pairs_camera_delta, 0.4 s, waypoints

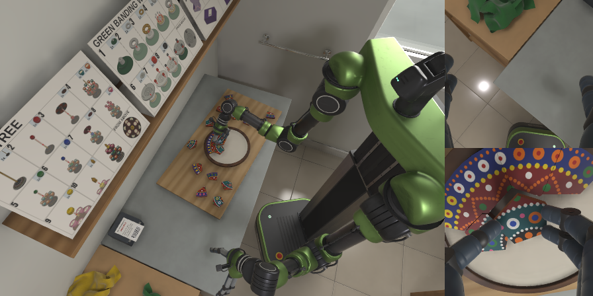R -10 -52 1536, 0 51 86, 66 -65 38, 42, tips 0 -28 145, 12 31 147, -12 31 147. L -18 439 952, -56 53 64, -22 -84 50, 126, tips 0 75 145, 12 -74 147, -12 -74 147. Base. Camera 1357, 0 -51 -86

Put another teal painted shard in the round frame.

R: position x=-4 y=+7 z=+8 rotation rx=+0.3 ry=+0.1 rz=+0.6 grip=-15 thumb thumb_x=+0 thumb_y=+9 thumb_z=-3 index index_x=+0 index_y=-9 index_z=-2 middle middle_x=+0 middle_y=-8 middle_z=-2 | L: position x=+0 y=+0 z=+1 rotation rx=+0.1 ry=+0.1 rz=+0.0 | base forward=+0 left=+0 turn_left=+0.0
